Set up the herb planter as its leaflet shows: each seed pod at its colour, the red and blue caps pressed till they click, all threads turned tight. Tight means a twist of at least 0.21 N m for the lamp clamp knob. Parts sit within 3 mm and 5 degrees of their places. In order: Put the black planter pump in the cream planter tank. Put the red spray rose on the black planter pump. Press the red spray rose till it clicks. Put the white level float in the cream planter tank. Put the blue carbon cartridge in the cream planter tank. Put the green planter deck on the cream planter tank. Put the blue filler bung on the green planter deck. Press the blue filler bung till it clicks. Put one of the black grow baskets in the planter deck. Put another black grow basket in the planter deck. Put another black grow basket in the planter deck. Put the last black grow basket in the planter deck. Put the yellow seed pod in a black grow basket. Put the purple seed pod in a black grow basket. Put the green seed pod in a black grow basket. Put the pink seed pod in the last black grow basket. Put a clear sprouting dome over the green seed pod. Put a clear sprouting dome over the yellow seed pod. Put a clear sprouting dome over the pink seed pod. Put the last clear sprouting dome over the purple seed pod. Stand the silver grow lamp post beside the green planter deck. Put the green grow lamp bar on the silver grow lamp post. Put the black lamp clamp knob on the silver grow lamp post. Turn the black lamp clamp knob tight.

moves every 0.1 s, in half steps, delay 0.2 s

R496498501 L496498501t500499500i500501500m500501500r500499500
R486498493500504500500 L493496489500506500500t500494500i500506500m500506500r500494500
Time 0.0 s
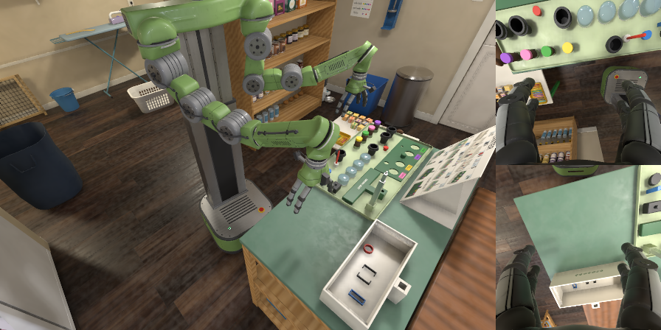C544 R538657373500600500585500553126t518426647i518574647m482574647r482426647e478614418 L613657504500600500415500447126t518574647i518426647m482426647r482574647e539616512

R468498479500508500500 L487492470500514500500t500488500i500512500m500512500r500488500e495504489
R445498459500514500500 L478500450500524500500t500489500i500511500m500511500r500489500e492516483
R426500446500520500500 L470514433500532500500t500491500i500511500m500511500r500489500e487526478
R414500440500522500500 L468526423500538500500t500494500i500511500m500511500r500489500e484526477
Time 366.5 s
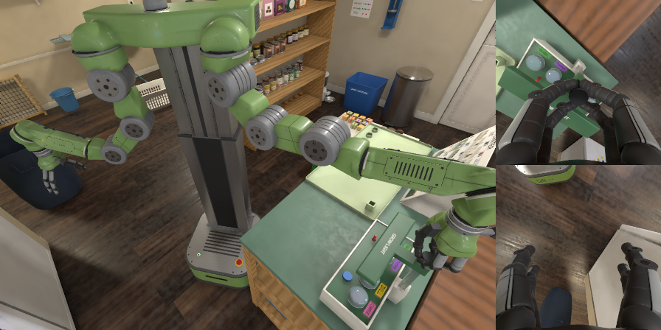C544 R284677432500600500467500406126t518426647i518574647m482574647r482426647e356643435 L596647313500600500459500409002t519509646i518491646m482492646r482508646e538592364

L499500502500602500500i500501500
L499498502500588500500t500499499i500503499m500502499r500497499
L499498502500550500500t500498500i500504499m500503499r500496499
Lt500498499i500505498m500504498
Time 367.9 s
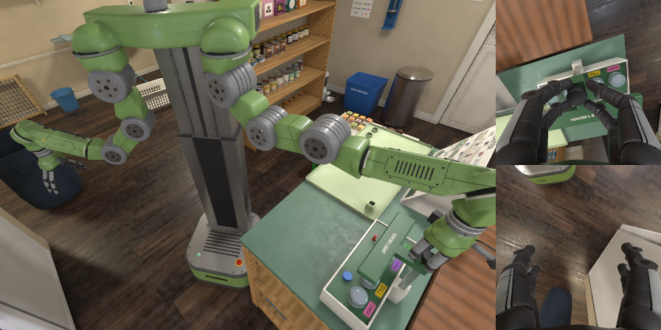C544 R285677432500600500467500406126t518426647i518574647m482574647r482426647e356643435 L596647313500600500410500457026t518521647i518479647m482479647r482520647e538590364

L499496504500486500500i500501500m500502500
L499496502500446500500
L500498502498410500500i500501500
L500498502498396499500
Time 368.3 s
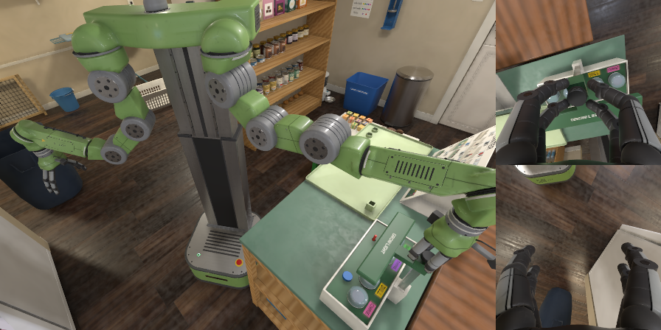C544 R285677432500600500467500406126t518426647i518574647m482574647r482426647e356643435 L596647313500600500419500442026t518520647i518479647m482479646r482521647e538591364

L499498504500392500500
L499498502500392500500
L500498502500392500500
L499498502500392500500
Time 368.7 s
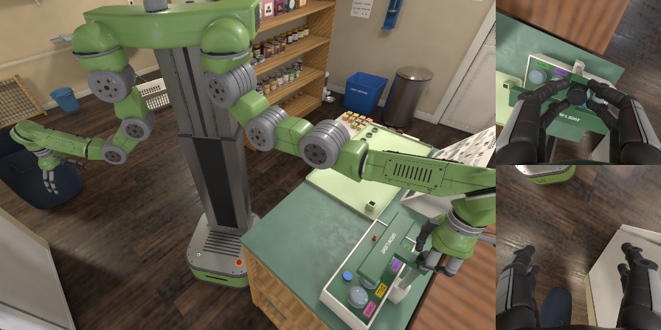C544 R285677432500600500467500406126t518426647i518574647m482574647r482426647e356643435 L596647313501600500485500401025t518520647i518479647m482480646r482521647e538596363

L499498502500394500500
L499498502498394500500
L499498502498392500500
L499498502500392500500
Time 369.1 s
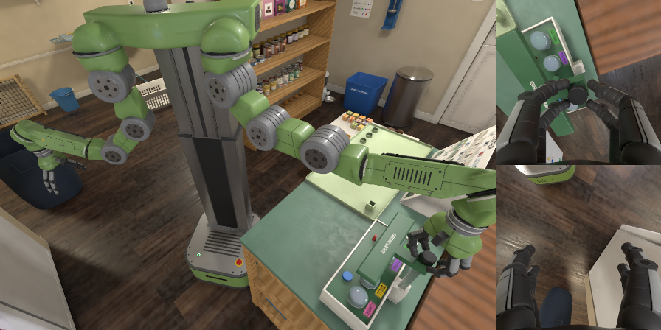C544 R285677432500600500467500406126t518426647i518574647m482574647r482426647e356643435 L596647313500600500553500415025t518520647i518479647m482480646r482521647e539599363

L499498502500392500500
L499498502500394500500
L499498502500394500500
L499498502498392500500
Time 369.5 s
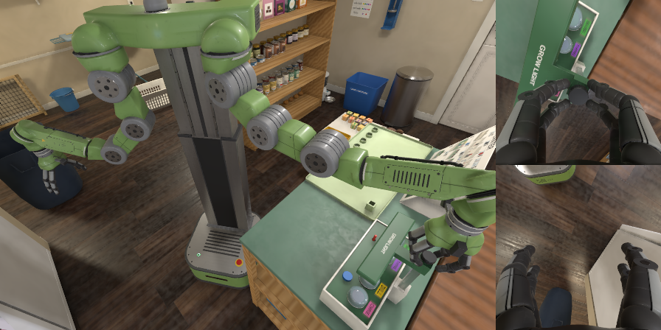C544 R285677432500600500467500406126t518426647i518574647m482574647r482426647e356643435 L596647313501600500600499491025t518520647i518479647m482480646r482521647e539602363

L499498502498392500500
L499498502500392500500
L499498502500392500500
L499498502498392500500
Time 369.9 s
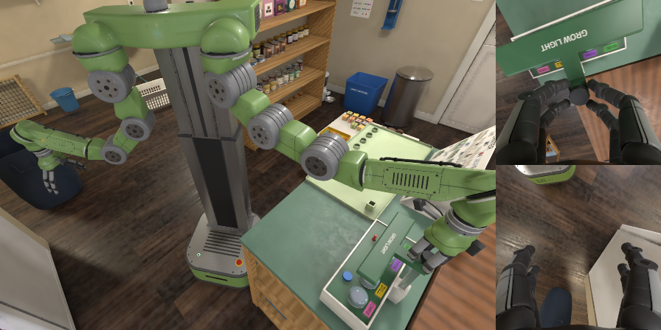C544 R285677432500600500467500406126t518426647i518574647m482574647r482426647e356643435 L596647313501600500575500566025t518520647i518479647m482480646r482521647e539604362

L499498502498392500500
L499498502498392500500
L499496502500392500500
L499498502500392500500
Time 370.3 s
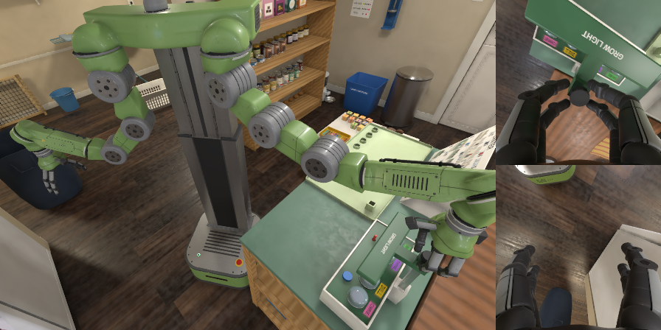C544 R285677432500600500467500406126t518426647i518574647m482574647r482426647e356643435 L596647313501600500503500600025t518520647i518479647m482480646r482521647e539606362

L499498502498392500500
L500498502498392500500
L501498504498394500500
L499498504500394500500
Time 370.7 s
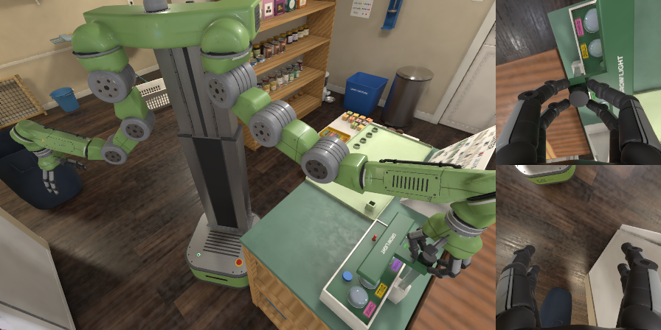C544 R285677432500600500467500406126t518426647i518574647m482574647r482426647e356643435 L596647313501600500430500571025t518520647i518479647m482480646r482521647e540606362

L499496502500406500500
L498496500498446500500
hold
L499500504500498500500
